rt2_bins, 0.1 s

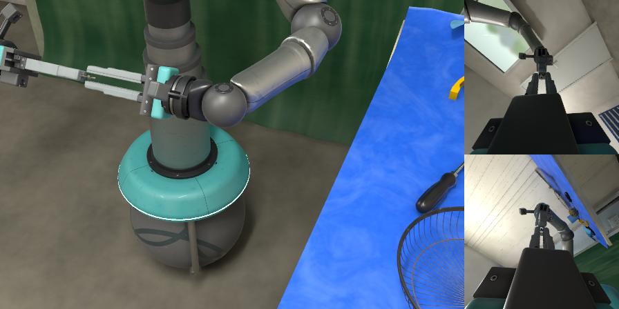R 418 43 210, 0 100 0, -75 0 -66, 6. L 417 77 211, 1 -100 -1, 59 1 -81, 13. Camera 1119 605 823, -68 -28 -68, -36 93 -2

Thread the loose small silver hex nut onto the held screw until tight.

0 128 128 128 128 128 128 255 128 128 128 128 128 128 254
